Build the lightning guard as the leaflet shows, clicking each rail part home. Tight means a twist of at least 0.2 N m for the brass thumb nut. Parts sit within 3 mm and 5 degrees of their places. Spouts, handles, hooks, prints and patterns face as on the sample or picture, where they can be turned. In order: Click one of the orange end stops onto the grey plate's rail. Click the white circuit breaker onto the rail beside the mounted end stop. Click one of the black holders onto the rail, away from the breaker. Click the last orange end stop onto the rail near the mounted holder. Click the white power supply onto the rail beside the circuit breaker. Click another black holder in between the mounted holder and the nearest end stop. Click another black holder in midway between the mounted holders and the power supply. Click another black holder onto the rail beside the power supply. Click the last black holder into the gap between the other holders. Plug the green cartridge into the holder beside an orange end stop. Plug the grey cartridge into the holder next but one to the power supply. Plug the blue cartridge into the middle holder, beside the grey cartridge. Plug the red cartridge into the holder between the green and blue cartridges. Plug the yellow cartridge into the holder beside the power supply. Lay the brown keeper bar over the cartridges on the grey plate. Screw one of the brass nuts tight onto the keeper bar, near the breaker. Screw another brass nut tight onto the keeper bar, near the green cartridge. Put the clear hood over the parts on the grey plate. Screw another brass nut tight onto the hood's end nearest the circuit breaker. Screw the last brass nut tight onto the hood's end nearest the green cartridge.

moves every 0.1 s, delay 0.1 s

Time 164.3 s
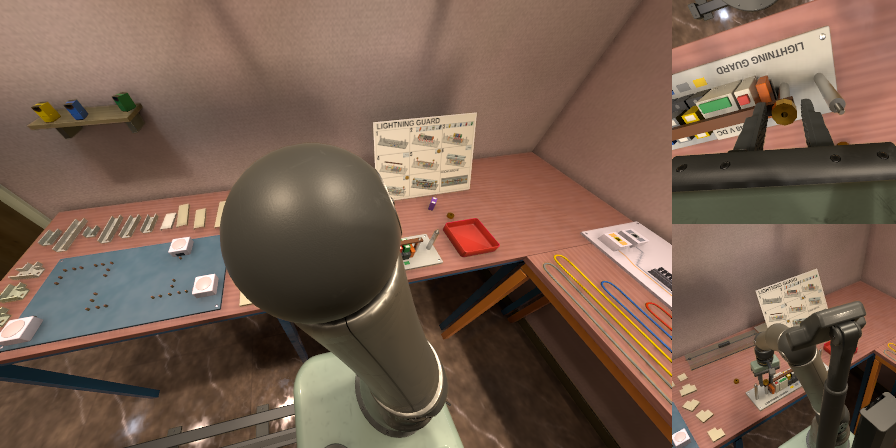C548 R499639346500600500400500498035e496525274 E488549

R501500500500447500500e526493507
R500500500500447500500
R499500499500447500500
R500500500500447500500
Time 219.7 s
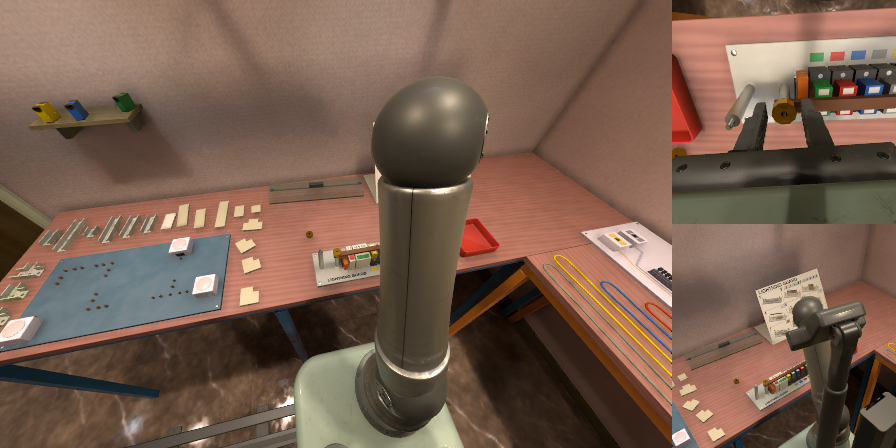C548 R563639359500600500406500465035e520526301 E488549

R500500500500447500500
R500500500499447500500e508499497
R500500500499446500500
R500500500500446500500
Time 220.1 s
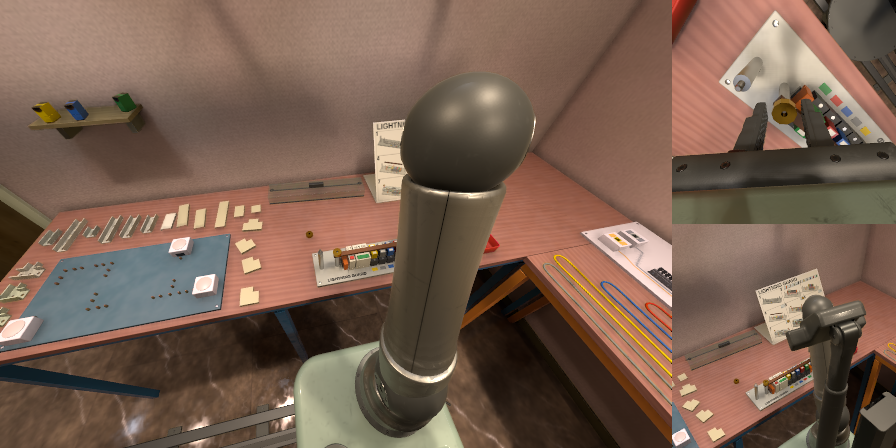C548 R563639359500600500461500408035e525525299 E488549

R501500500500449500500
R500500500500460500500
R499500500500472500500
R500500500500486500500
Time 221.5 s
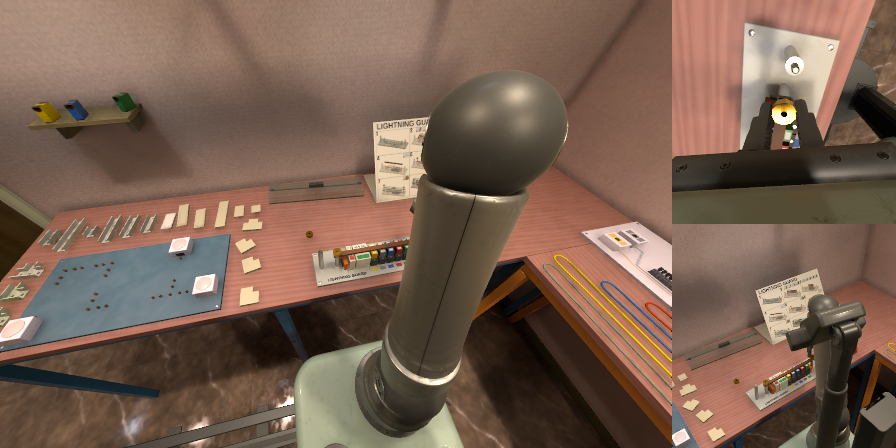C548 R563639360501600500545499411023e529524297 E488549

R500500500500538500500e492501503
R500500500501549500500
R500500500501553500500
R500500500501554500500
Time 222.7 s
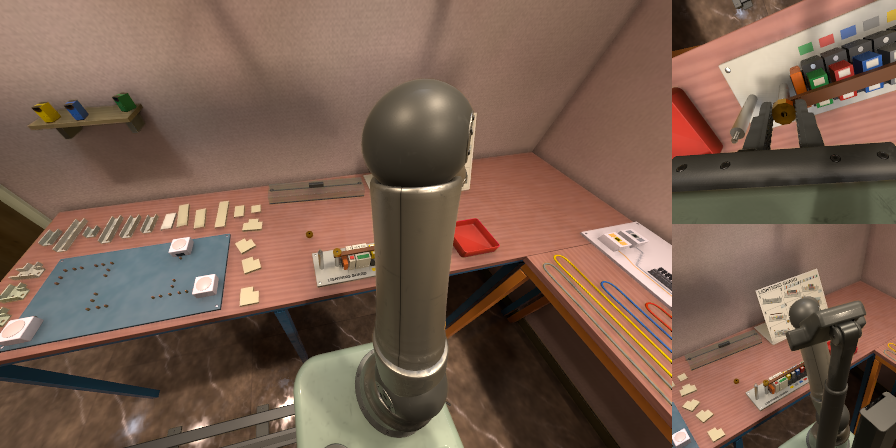C548 R563639359500600500401500515023e516527303 E488549

R501500500500554499500
R501500500500554499500e474514515
R501500500500554499500
R501500500500554499500
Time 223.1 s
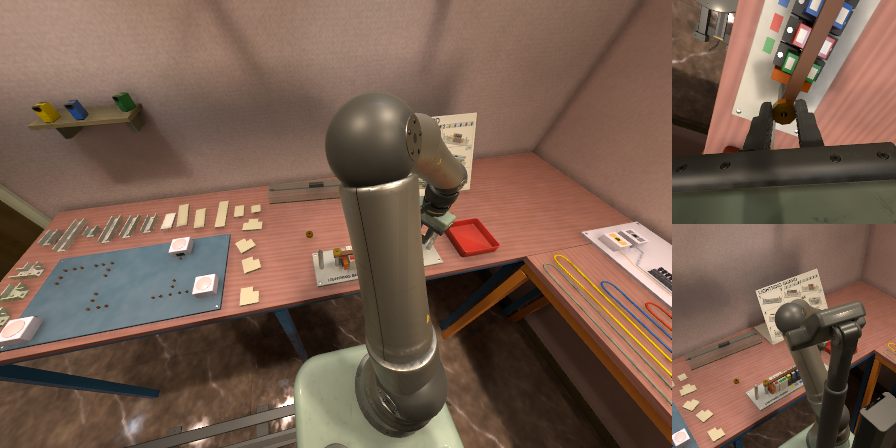C548 R563639359500600500444500583023e506532309 E488549

R501500500500554499500e473521518
R501500500500553499500
R501500500500553499500
R501500500500554499500e476527519
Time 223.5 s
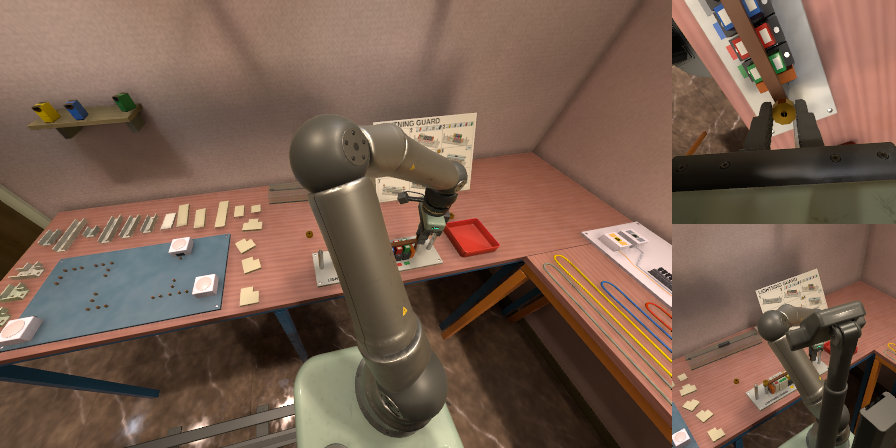C548 R563639359500600500522500598023e495541316 E488549

R501500500500554499500
R501500500500554499500
R501500499500554499500e482529517
R501500499500552499500
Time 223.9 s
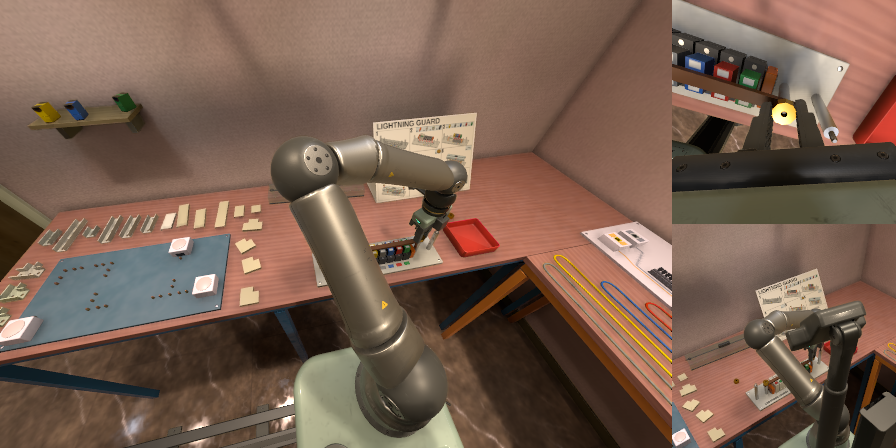C548 R563639360500600500581500559023e485552323 E488549

R501499499500545499500
R501499499500537500500
R501499499500526500500e493516508
R501499499500517499512
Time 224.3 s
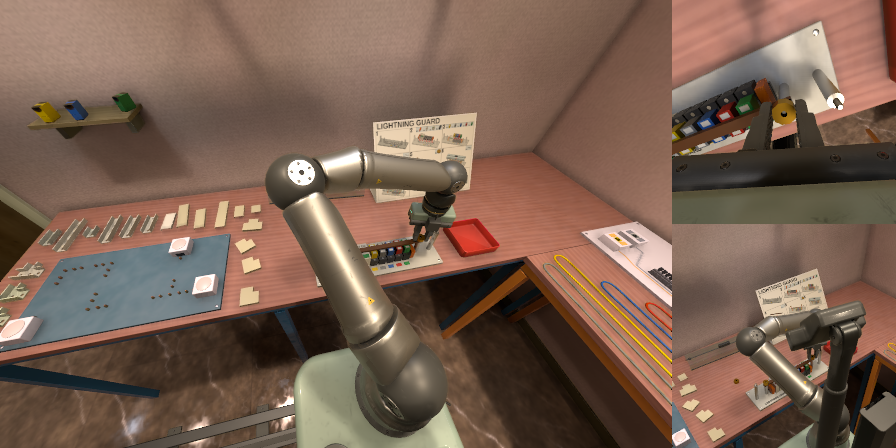C548 R563639359500600500600500490023e480562329 E488549

R500499499500509499500
hold
R500501500
hold
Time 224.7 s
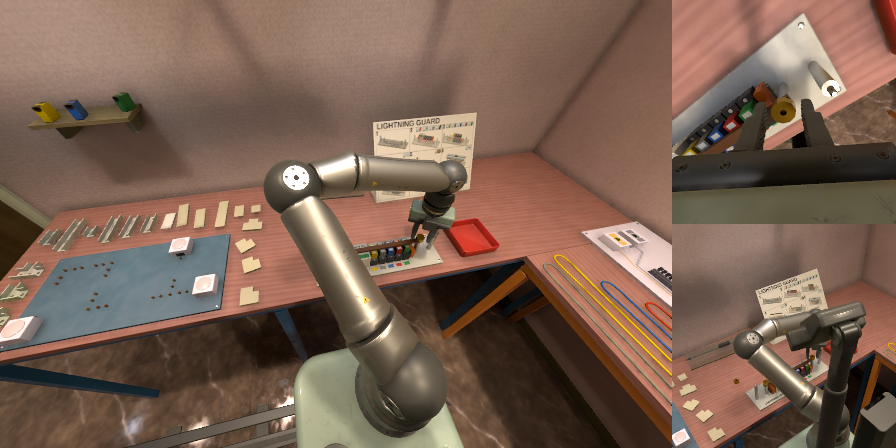C548 R563639359501600500595499468035e478565330 E488549

hold
hold
R500500500500477501500
R500500500499454501500
R500500500499447500500
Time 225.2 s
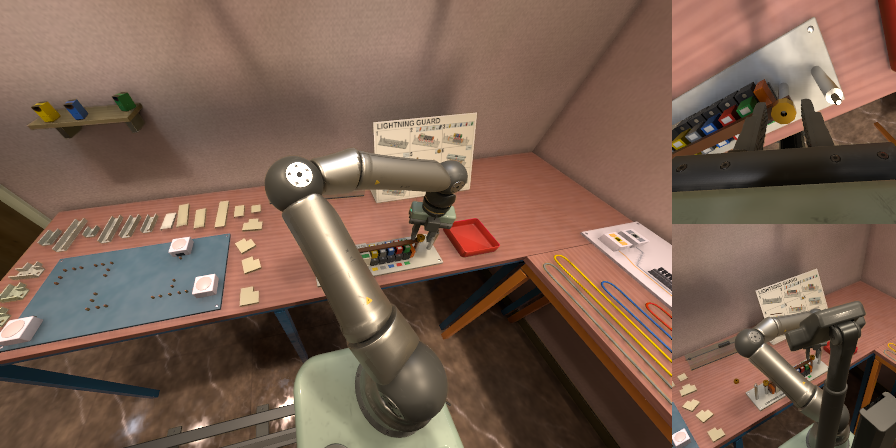C548 R563639359500600500600500492035e480563329 E488549

R499500500500447500500e512474485
R500499500500446500500
R501500500500446500500
R500500500500446500500e519475483
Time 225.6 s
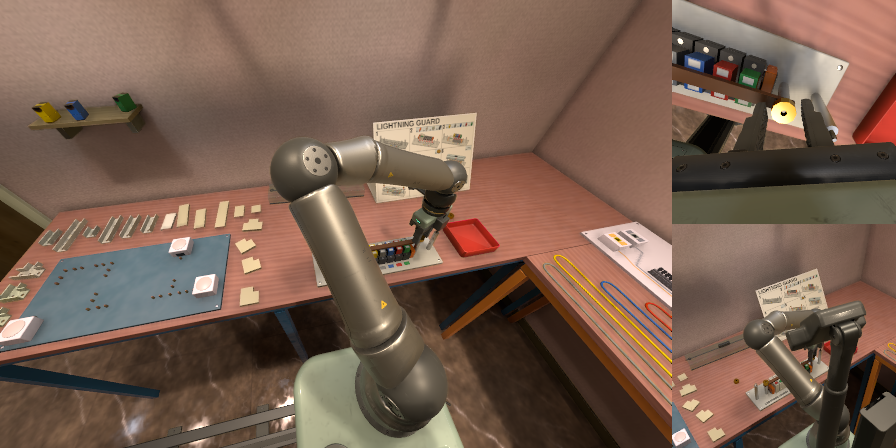C548 R563639359500600500581500559035e486551323 E488549

R500500500500446500500
R500500500500447500500
R500499500500447500500
R500499500499446500500e523481484
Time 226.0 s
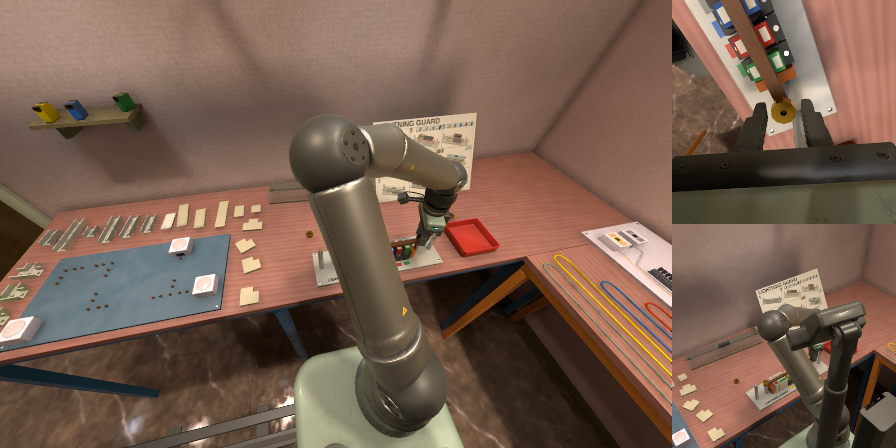C548 R563639359500600500512500599035e496540315 E488549

R500500500499446500500
R500500500500447500500
R500500499500447500500e524487486
R500500500500447500500
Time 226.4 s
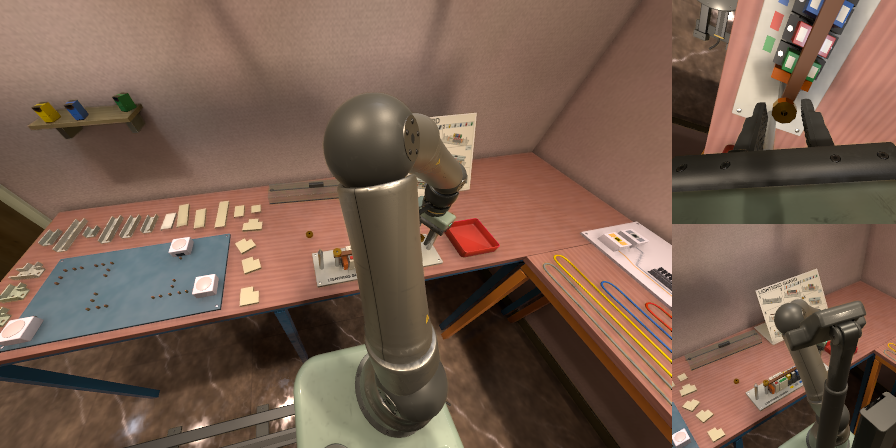C548 R563639360501600500428500570035e507531308 E488549

R500500501500446500500
R500499500499446500500e518493491
R500500500499447500500
R500500500500447500500
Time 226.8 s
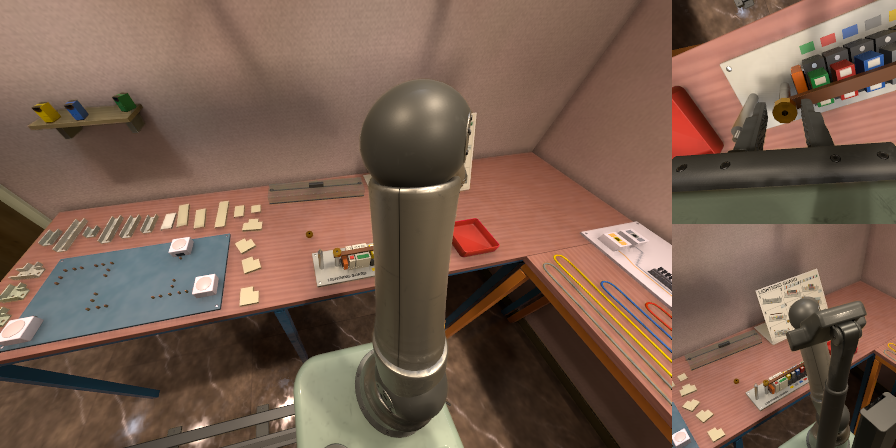C548 R563639360501600500400501495035e516527303 E488549

R500500499500447501500
R499500500500446500500e511497495
R500500501500446500500
R500500500499446500500
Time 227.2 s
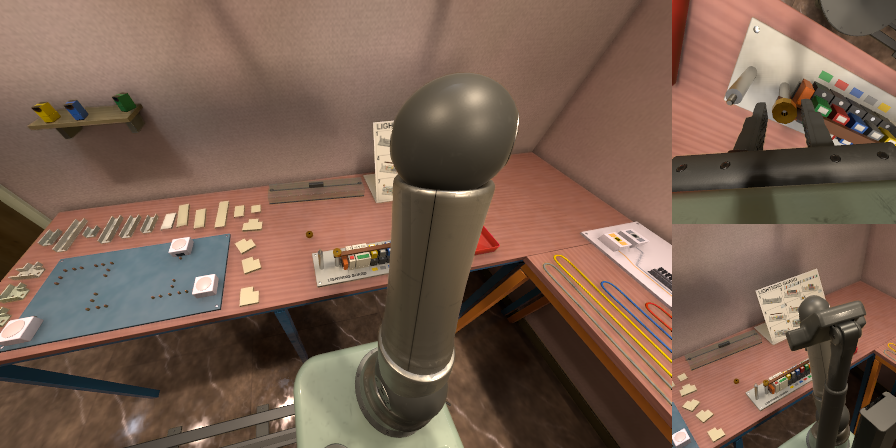C548 R563639359500600500428500431035e523525300 E488549

R500500500500447500500
R500500500500447500500
R501500499500449500500
R500500500500459500500
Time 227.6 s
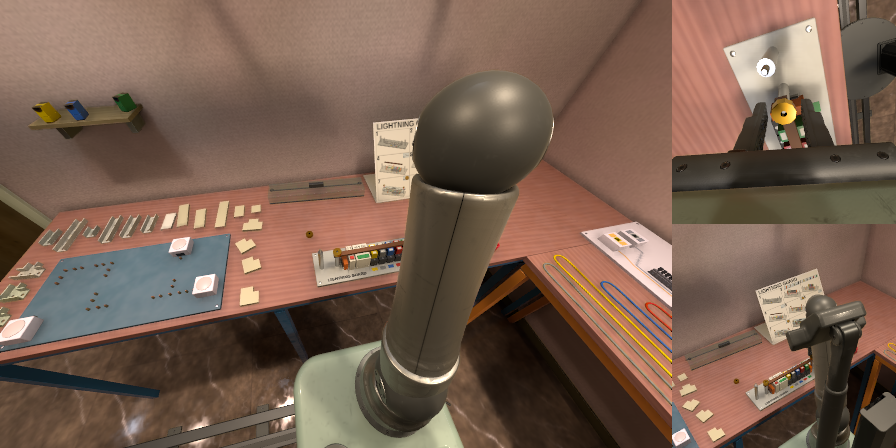C548 R563639360500600500511500401035e528524298 E488549

R500500500500472500500
R500500500500486500500
hold
hold
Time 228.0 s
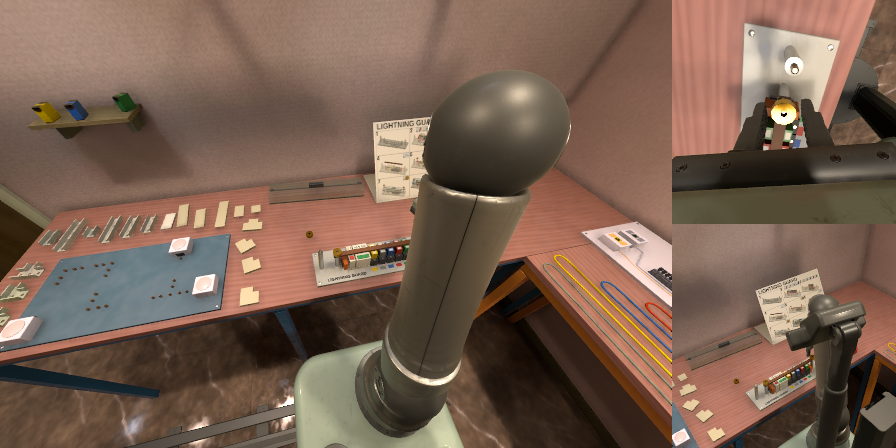C548 R563639359500600500545500411035e530524297 E488549

R500500500500500500465
hold
R500500500
hold
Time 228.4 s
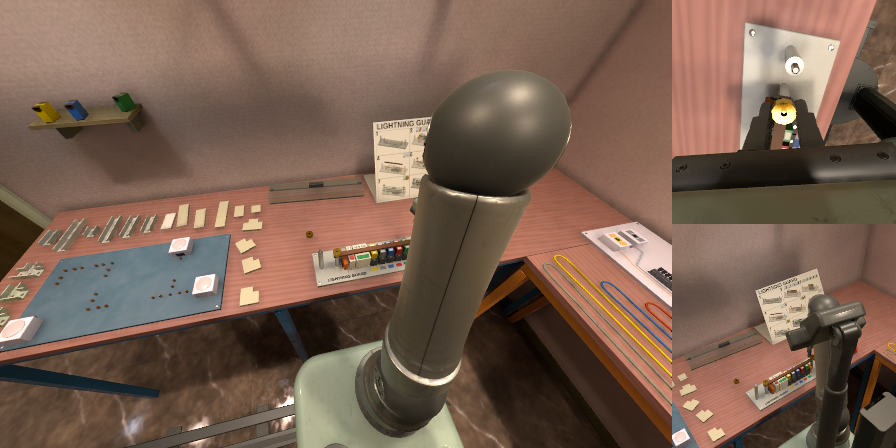C548 R563639359500600500545500411023e530524297 E488549

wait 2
R500500500500512500500e495501502
R500500500500526500500
R500500500500539500500
R500500500500549500500
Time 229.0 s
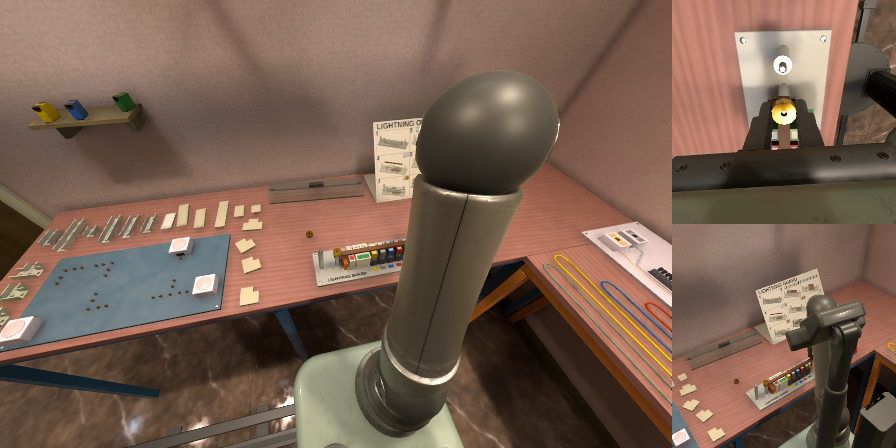C548 R563639359500600500520500402023e528524297 E488549

R500500500500553500500
R500500500500554500500e489502505
R500500500500554500500
R500500500500554500500
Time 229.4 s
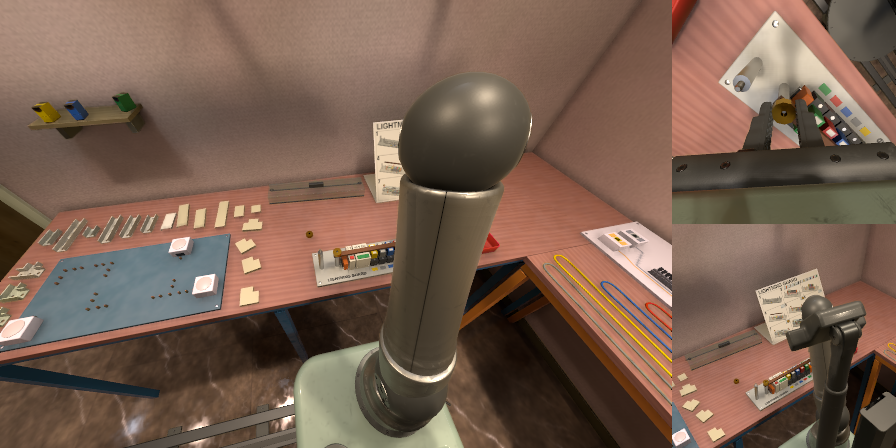C548 R563639359500600500452500412023e525525299 E488549

R500500500500554500500
R500500500500554500500e485504507
R500500500500554500500
R500500501500554499500
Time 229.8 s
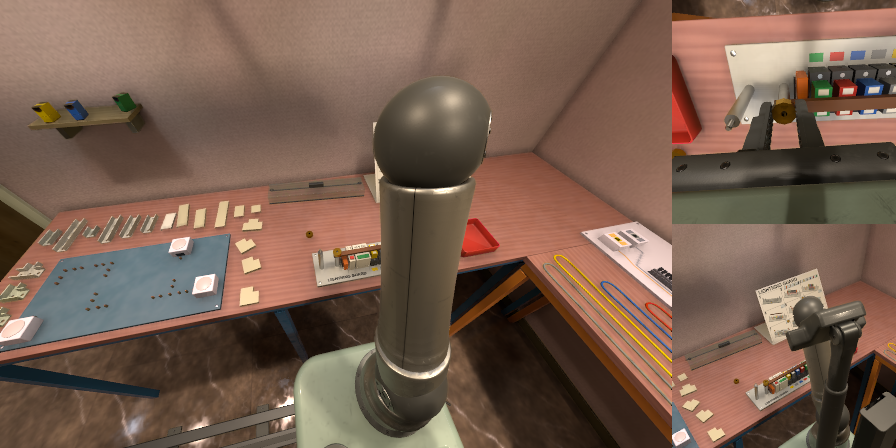C548 R563639359500600500401500485023e519526301 E488549

R501500501500554499500e479508510
R501500500500554499500
R501500500500554499500e475511513
R501500500500554499500
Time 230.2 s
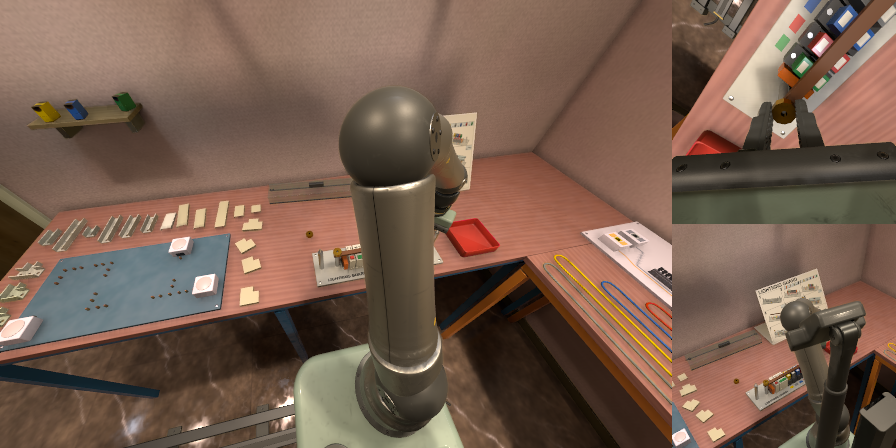C548 R563639359500600500422500563023e511529306 E488549

R501500500500554499500
R501500500500554499500e472519517
R501500500500555499500
R501500500500555499500
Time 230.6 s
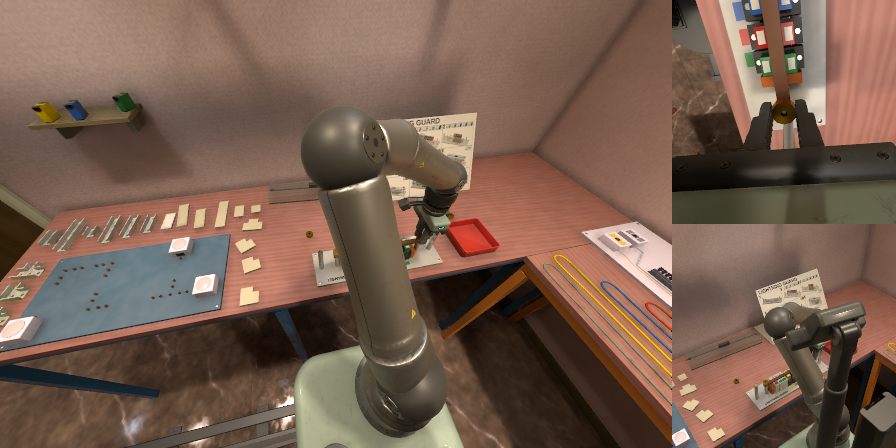C548 R563639359500600500493500600023e500536312 E488549

R501500500500554499500e475525518
R501500500500552499500
R501500500500545499500
R501500500500538500500e485519513
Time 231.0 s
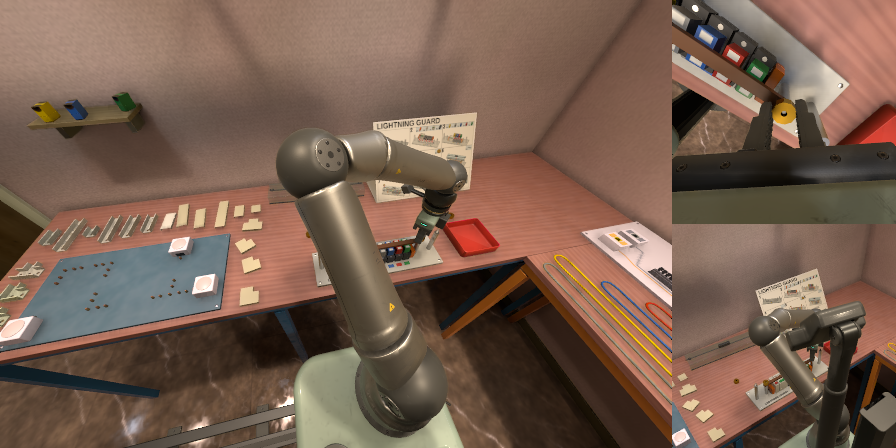C548 R563639359500600500566500575023e490546319 E488549

R501500500500535500500
R501500500500532500500
R501500500500520499500
hold
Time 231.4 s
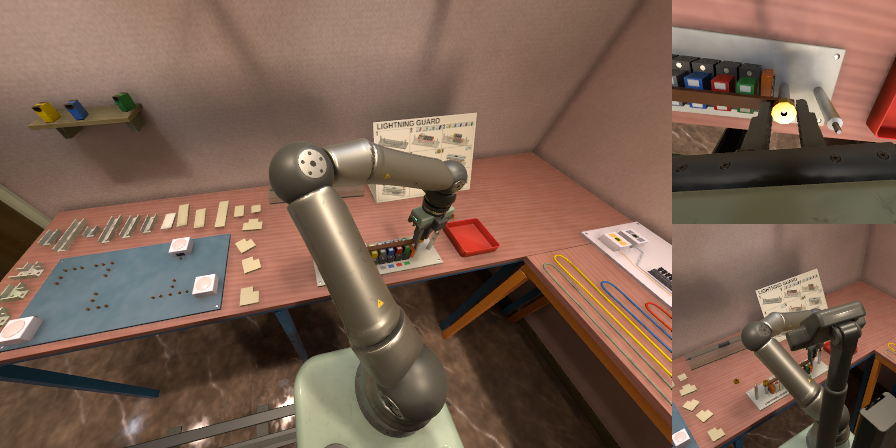C548 R563639360500600500593500537025e485553324 E488549

hold
R501500500500501500511
hold
hold
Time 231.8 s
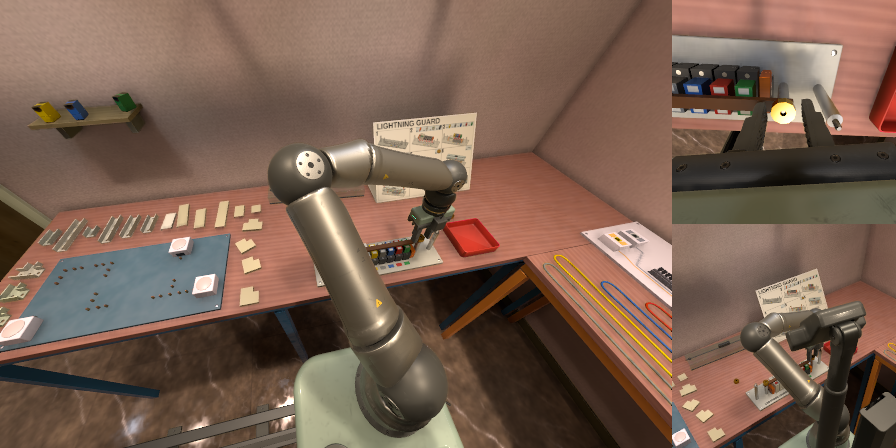C548 R563639360500600500594500534036e484554325 E488549

hold
R499499499
R499491499500499500500
R498482501500498500500
R489480510500492500500
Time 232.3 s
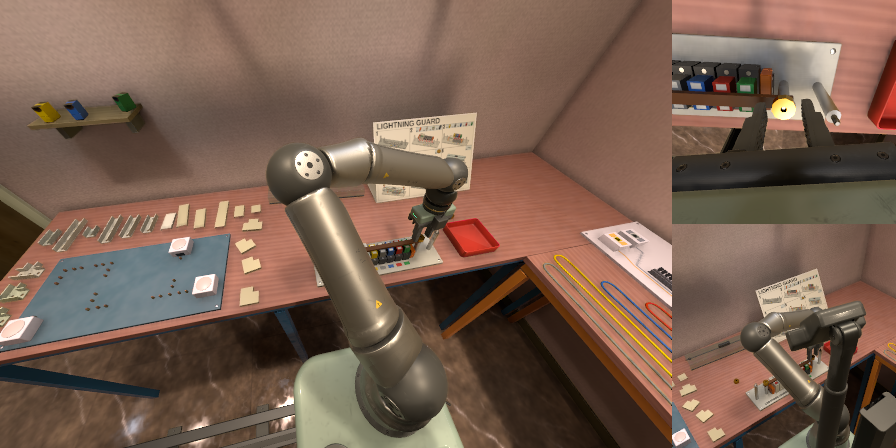C548 R563636359501600500594500535036e484554324 E488549

R479483519500486500500e491497489
R469490527500484500500e487501490
R463497533500483500493e487504493
R460501535500483500500e489505495
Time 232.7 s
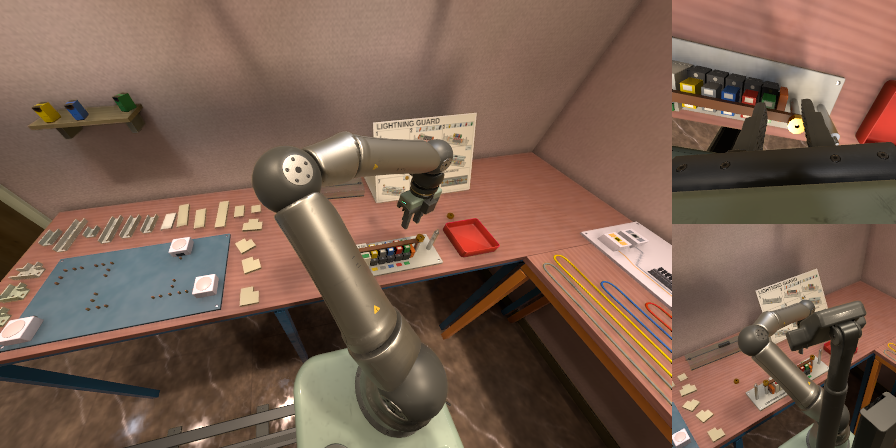C548 R553630369501600500585499553036e480552319 E488549

R460502535500483500500e491506497
R460502535500483501500e492507500
R460502535500483501500
R460502535501484500500
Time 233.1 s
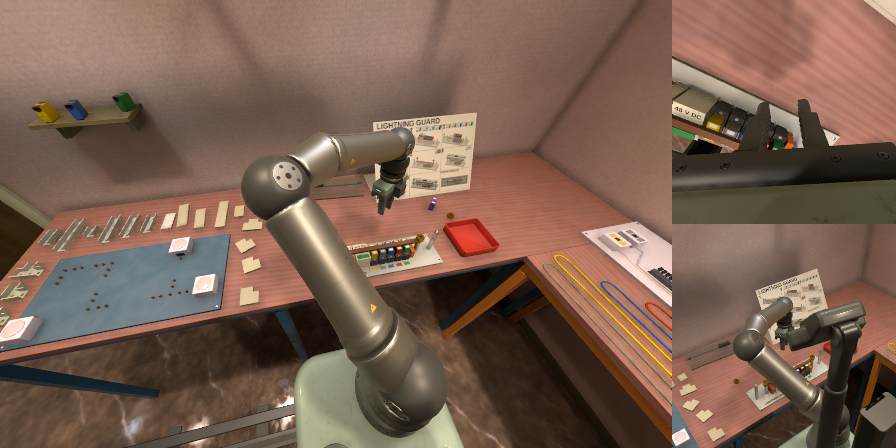C548 R535631384501600499568500573029e475555318 E488549

R461502535501484500500
R461501535500483501500
R461501535500483501500e498513511
R460502535500483500500e497516513
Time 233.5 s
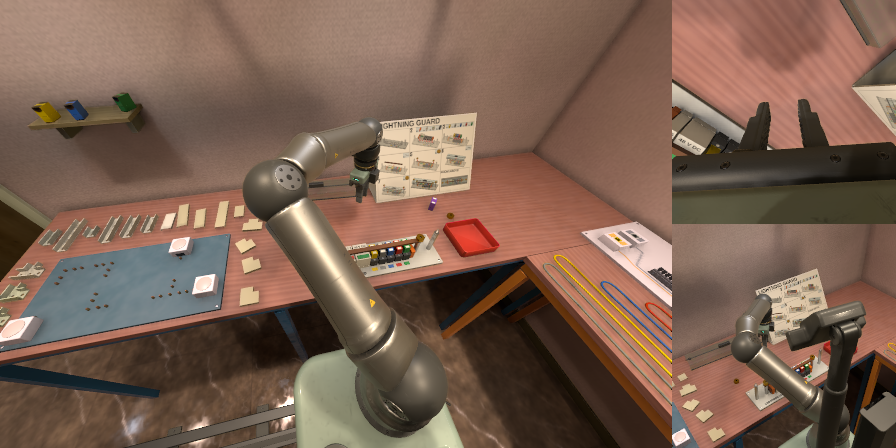C548 R517631399500600499547500588029e474559320 E488549

R460503535500484500500e500516515
R461502535501484501500e503516516
R461501535501483501500
R460501536500483500500
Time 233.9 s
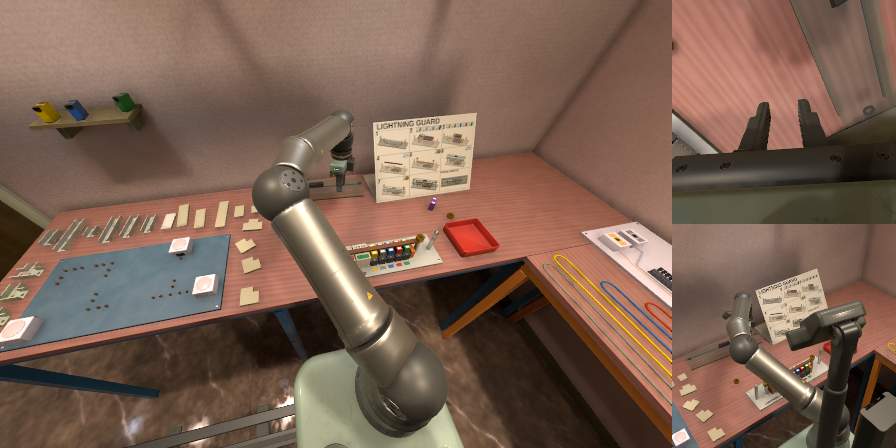C548 R499632415501600500523500597029e474566327 E488549

R461502535500484500500
R462505533501484501500
R466506531501484501500
R476509522500487501500
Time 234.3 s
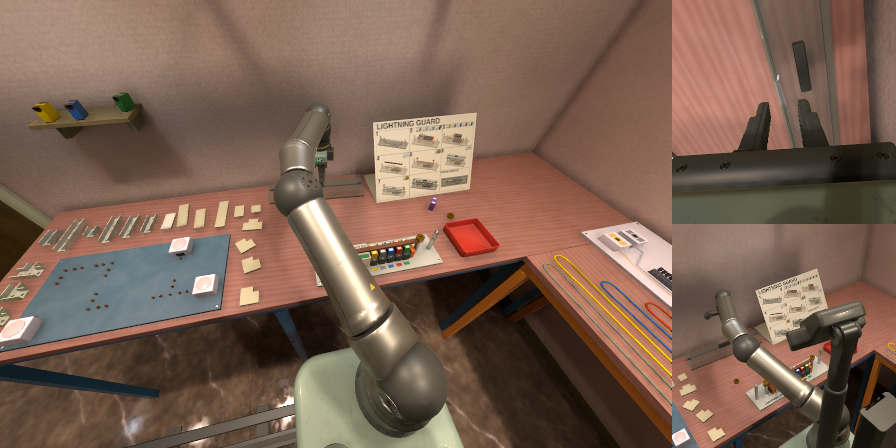C548 R482634429501600500498500600029e479576338 E488549

R488511512500491501500
R495506505
hold
R501500500500500500500
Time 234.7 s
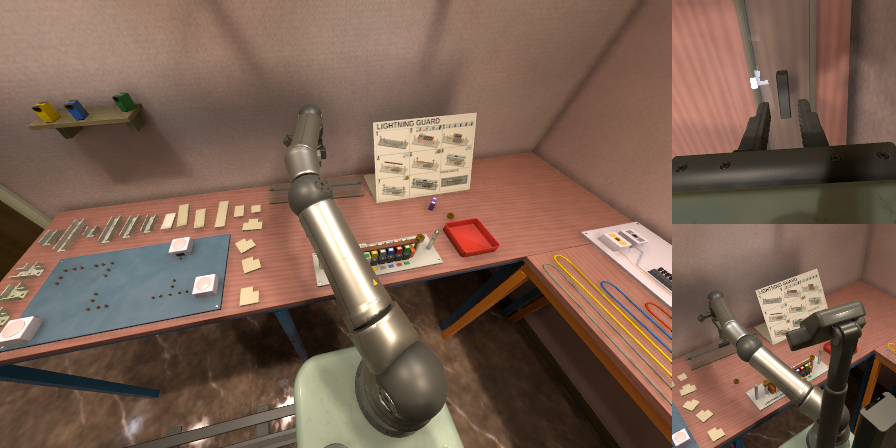C548 R477637434500600500487500599029e484583344 E488549

R501500500
hold
R500502500
R500510500
R500518500
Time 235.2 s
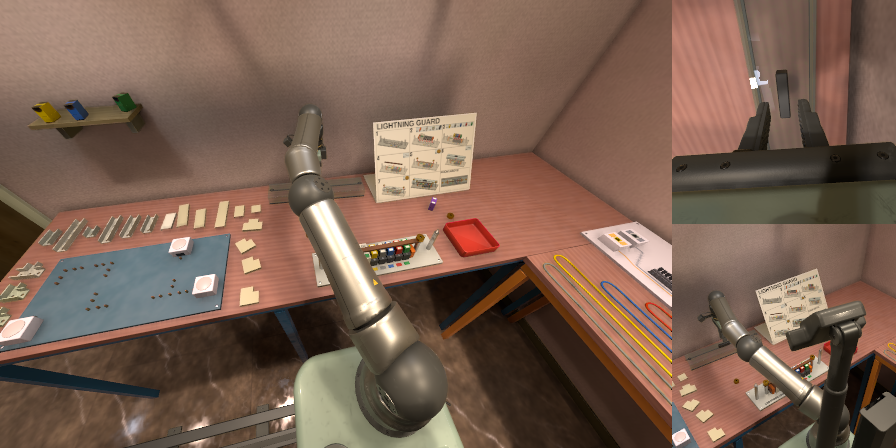C548 R477637434500600500487500599029e484583344 E488549

R500521500501500500500
R500519500e491508498
R499514500
R500509500
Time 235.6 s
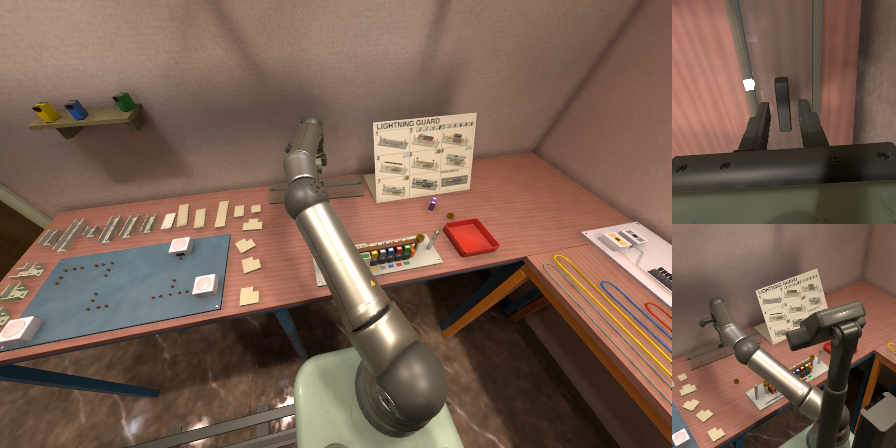C548 R477645434500600500487500599029e481586344 E488549

R500503500
hold
R500500500500500500471
hold
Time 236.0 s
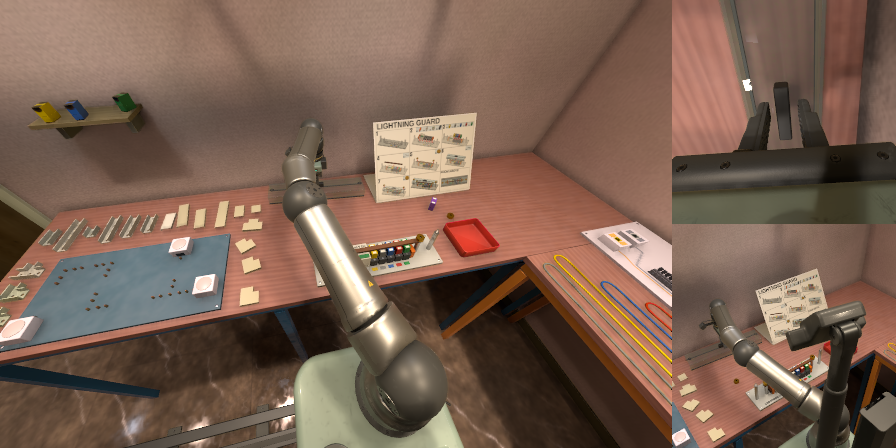C548 R477648434500600500487500599029e480587344 E488549

hold
hold
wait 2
R501491497
R502481491
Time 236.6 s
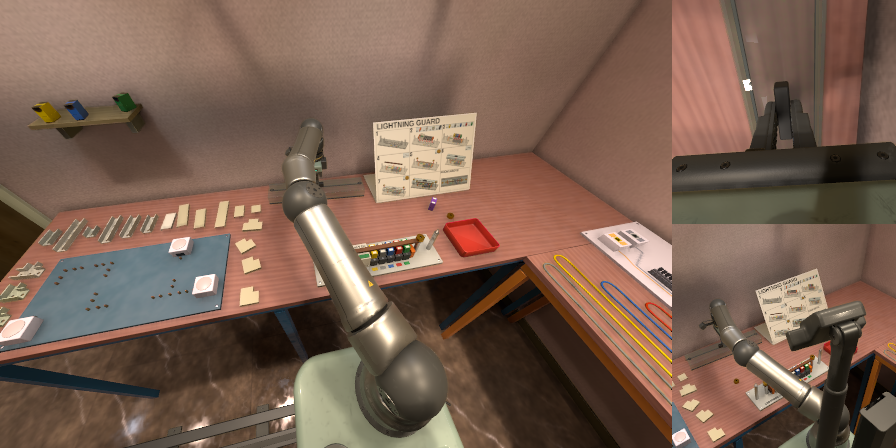C548 R477648434500600500487500599013e480587344 E488549

R503469482500499500500
R505461474
R506456470500499500500
R508455468e490466470
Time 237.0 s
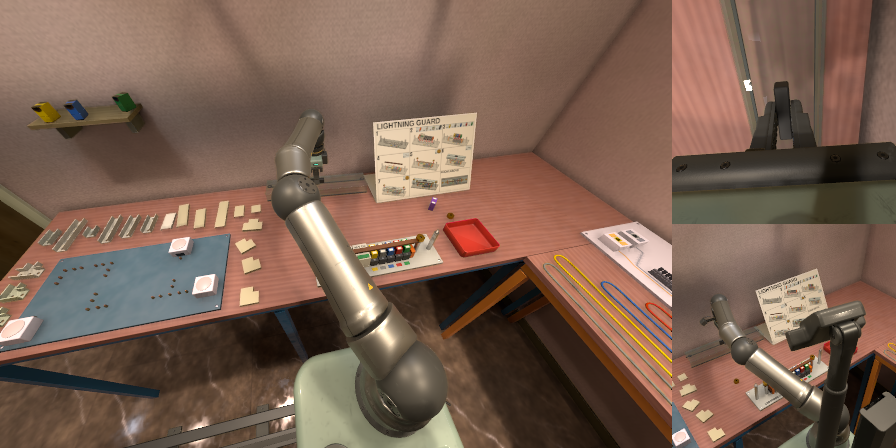C548 R478636427500600500486500599013e477576336 E488549

R512460465499499499500
R516465462
R523475459500499500500
R529485457500499500500e497469463
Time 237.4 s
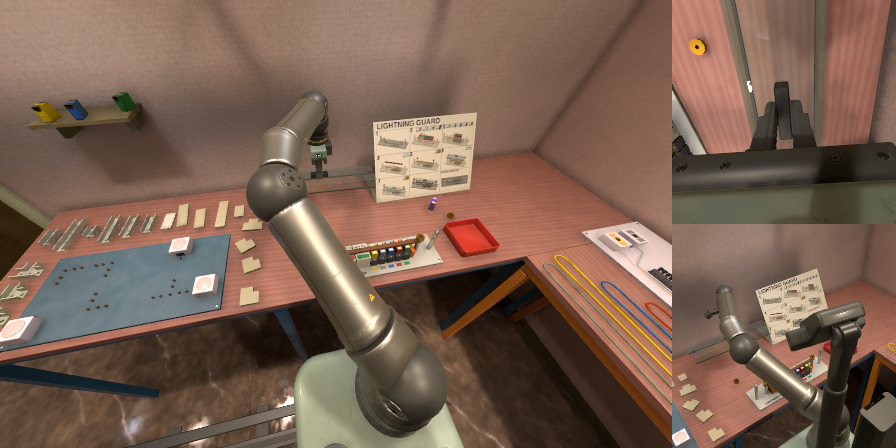C548 R484619412500600500484500599013e473561322 E488549

R532492457500499500500e499474465
R533497458
R535499458499499499500
R535499458
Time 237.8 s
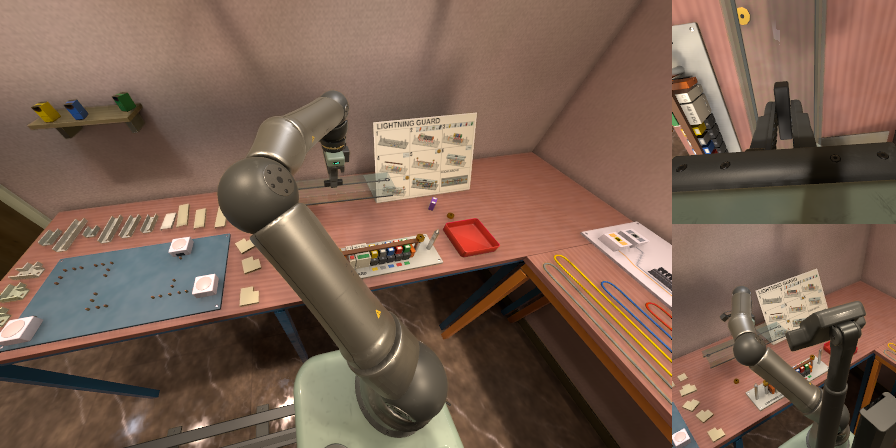C548 R497615393500600501483499599013e473548306 E488549

R535499458500499500500e510479471
R535499457500499500500
R535499458
R535499458499499499500
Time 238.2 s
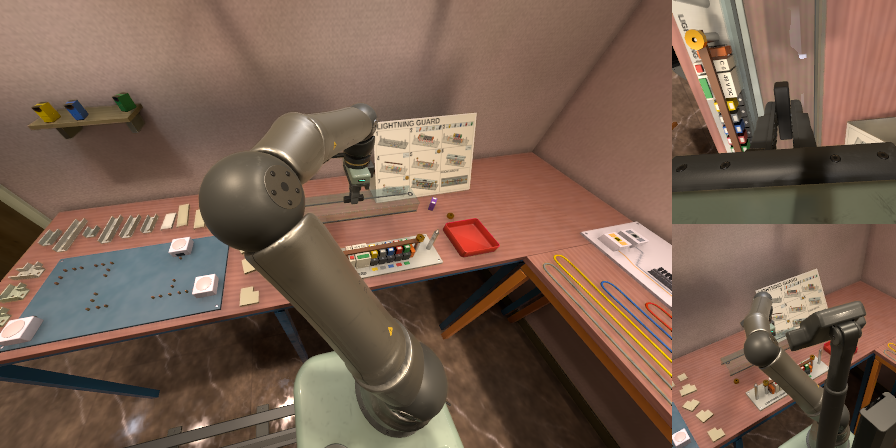C548 R512615375500600501481499598013e478538292 E488549

R534501459
R532503463500499499500e508491479
R524506473
R514509483
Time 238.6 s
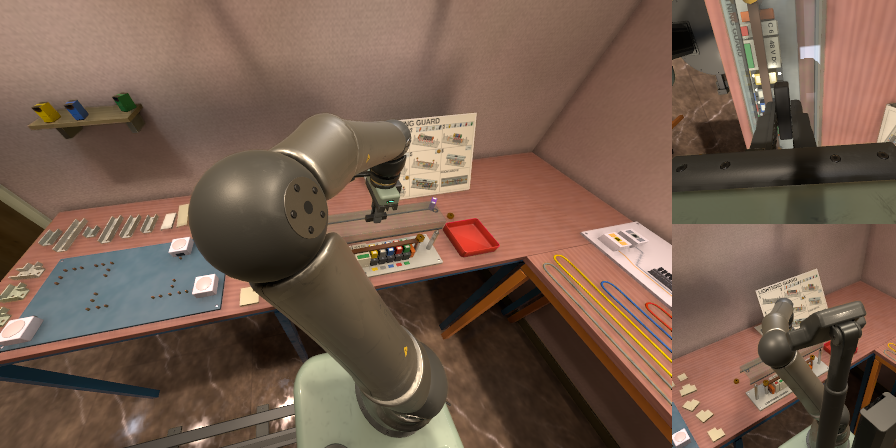C548 R527616357500600501479499598013e484532281 E488549

R507506493500500500500
R502501498
hold
hold
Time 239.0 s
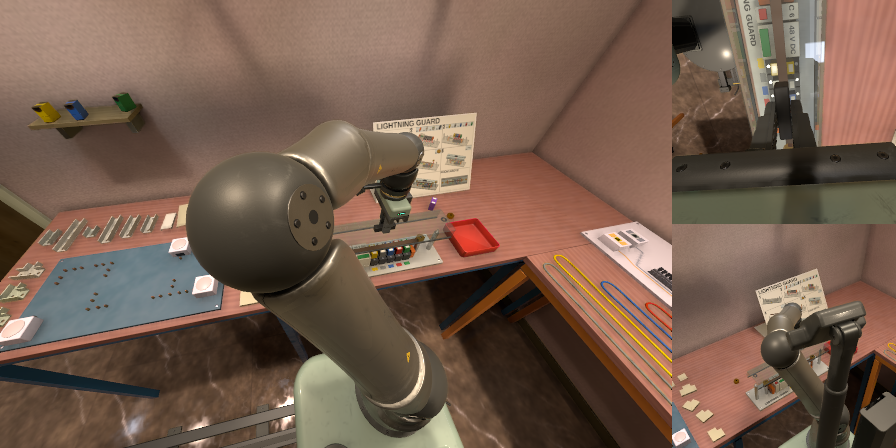C548 R531619353500600501479499598013e485531280 E488549

hold
R500506500
R500514500
R500519500
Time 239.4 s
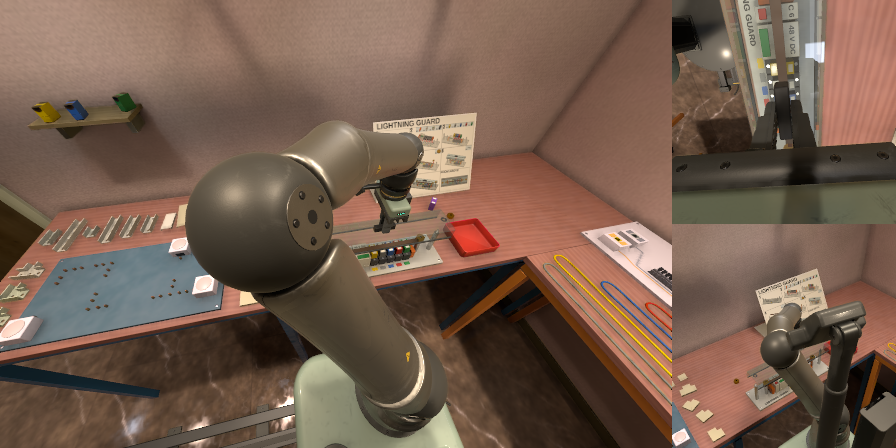C548 R531620353500600501479499598013e485531280 E488549

R500519500
R500515500
R500510500
R500508500
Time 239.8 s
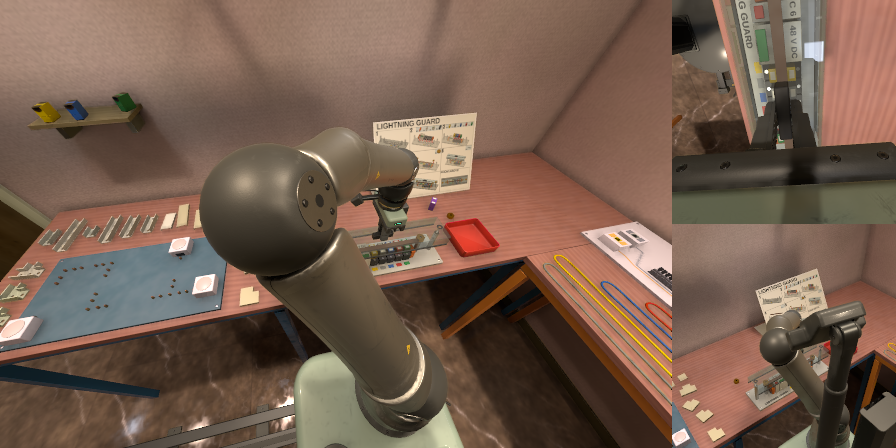C548 R531628353500600501479499598013e486531283 E488549

R500507500
R500506500
R500505500
R500504500
